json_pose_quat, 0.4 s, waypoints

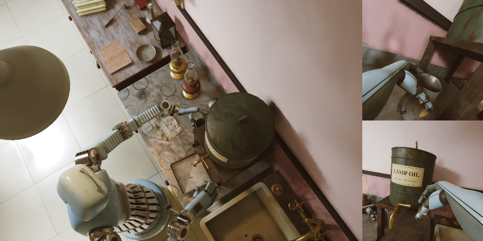R 495 -64 394, 5 56 -83, 95 23 21, 36, tips 17 63 127, 25 115 127, 6 115 127, -11 116 122, -28 119 106. L 616 307 105, 12 -87 -47, -99 -13 0, 78, tips 16 -39 129, 25 -133 128, 7 -132 128, -11 -129 122, -27 -129 106. Camera 441 -186 1851, 4 30 -95, 96 -29 -5
{"right": {"position": [0.495, -0.064, 0.394], "rotation": [0.151, -0.569, -0.769, -0.250], "gripper": 0.036, "thumb": [0.017, 0.063, 0.127], "index": [0.025, 0.115, 0.127], "middle": [0.006, 0.115, 0.127], "ring": [-0.011, 0.116, 0.122], "little": [-0.028, 0.119, 0.106]}, "left": {"position": [0.616, 0.307, 0.105], "rotation": [0.339, 0.647, -0.564, 0.385], "gripper": 0.078, "thumb": [0.016, -0.039, 0.129], "index": [0.025, -0.133, 0.128], "middle": [0.007, -0.132, 0.128], "ring": [-0.011, -0.129, 0.122], "little": [-0.027, -0.129, 0.106]}}

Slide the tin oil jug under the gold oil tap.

{"right": {"thumb": [0.016, 0.063, 0.127], "index": [0.025, 0.116, 0.127], "middle": [0.006, 0.116, 0.127], "little": [-0.028, 0.120, 0.106]}, "left": {"position": [0.616, 0.307, 0.104], "rotation": [0.340, 0.647, -0.563, 0.385], "gripper": 0.108, "thumb": [0.016, -0.018, 0.124], "index": [0.025, -0.150, 0.127], "middle": [0.007, -0.151, 0.127], "ring": [-0.011, -0.146, 0.121], "little": [-0.028, -0.154, 0.104]}}
